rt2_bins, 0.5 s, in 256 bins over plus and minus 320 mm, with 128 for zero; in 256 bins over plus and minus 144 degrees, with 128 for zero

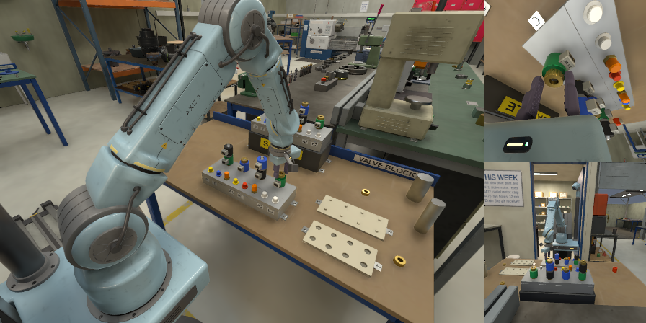R 564 -73 115, 1 0 -100, -93 38 -1, 35. Base. Camera -3 -343 572, 67 50 -55, 60 -80 0

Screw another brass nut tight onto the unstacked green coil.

0 129 122 128 128 128 181 131 128 128 128
